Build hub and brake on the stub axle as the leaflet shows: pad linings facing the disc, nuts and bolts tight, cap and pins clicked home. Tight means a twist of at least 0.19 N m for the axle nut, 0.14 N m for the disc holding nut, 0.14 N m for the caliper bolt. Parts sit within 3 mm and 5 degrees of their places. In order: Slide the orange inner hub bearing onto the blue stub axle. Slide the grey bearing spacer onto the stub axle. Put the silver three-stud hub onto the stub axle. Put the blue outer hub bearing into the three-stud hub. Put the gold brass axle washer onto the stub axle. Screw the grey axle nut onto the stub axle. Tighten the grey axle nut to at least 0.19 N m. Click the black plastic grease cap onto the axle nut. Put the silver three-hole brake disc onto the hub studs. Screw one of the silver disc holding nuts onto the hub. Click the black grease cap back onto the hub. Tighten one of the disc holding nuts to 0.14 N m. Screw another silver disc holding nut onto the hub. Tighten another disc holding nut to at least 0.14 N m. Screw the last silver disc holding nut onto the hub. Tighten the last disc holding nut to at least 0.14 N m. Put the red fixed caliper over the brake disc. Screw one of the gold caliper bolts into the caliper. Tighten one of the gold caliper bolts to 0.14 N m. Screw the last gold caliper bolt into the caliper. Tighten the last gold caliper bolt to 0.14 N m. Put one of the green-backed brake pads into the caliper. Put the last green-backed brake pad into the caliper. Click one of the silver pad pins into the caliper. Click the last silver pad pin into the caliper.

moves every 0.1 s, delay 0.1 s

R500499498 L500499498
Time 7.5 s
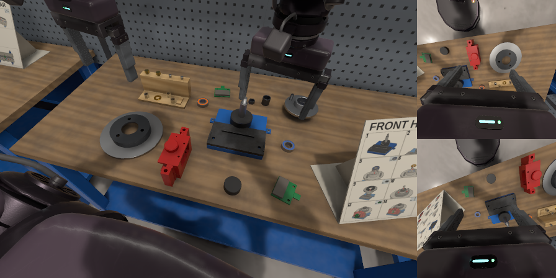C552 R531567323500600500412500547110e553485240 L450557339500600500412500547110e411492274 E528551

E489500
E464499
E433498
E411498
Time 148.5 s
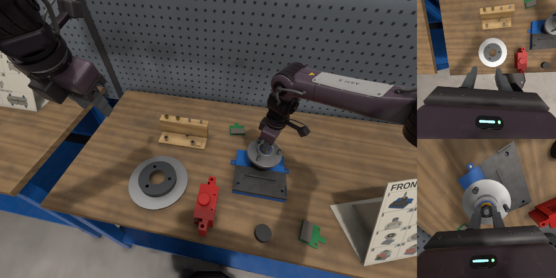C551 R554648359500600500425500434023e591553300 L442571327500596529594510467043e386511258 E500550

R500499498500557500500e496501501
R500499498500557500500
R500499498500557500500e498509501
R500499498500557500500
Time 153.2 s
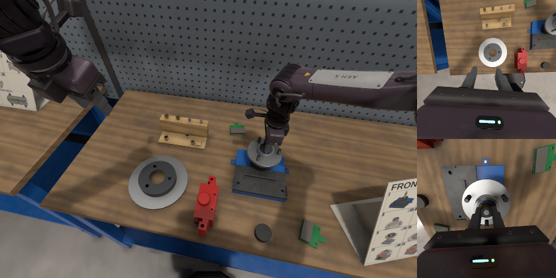C551 R554647359500600500513500599023e588544301 L442570328500596529594510467043e386510258 E500550

R500499498500537500500
R500500498500552500500
R500500498500556500500
R500500498500557500500
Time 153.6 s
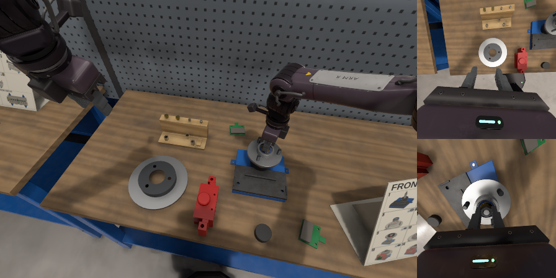C551 R554647359500600500566500576023e590549300 L442570327500596529594510467043e386510258 E500550

R500499498500558500500
R500499498500557500500e499510501
R500499498501557500500e499504501
R500500498501557500500e498500502
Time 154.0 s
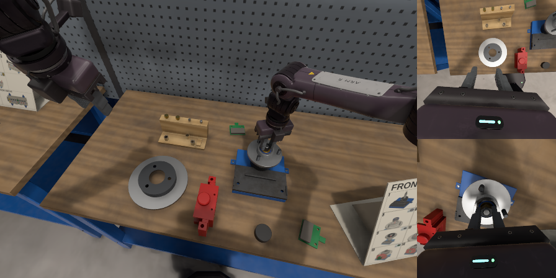C551 R554648359500600500600500498023e591553300 L442571327500596529594510467043e386511258 E500550

R500499498500557500500e497502503
R500499498500557500500e496500502
R500499498500557500500
R500499498500558500500e496500502
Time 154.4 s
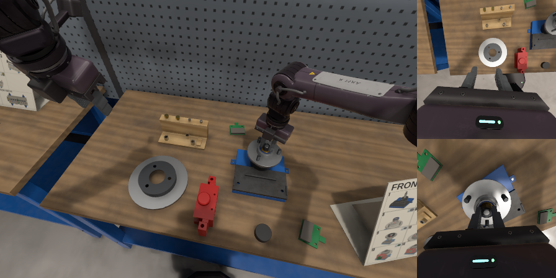C551 R554648359500600500563500422023e591553300 L442570328500596529594510467043e386510258 E500550

R500499498500558500500
R500499498500557500500e496499502
R500499498500557500500e496499503
R500499498500557500500e497502502
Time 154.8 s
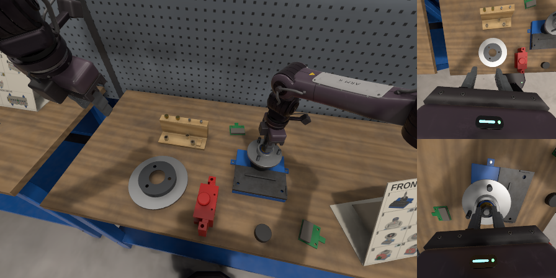C551 R554648359500600500480500402023e591552300 L442571327500596529594510467043e386510258 E500550

R500499498501557500500e498500501
R500499498501557500500e498500501
R500499498500557500500e497502503
R500499499500558500500e496503503
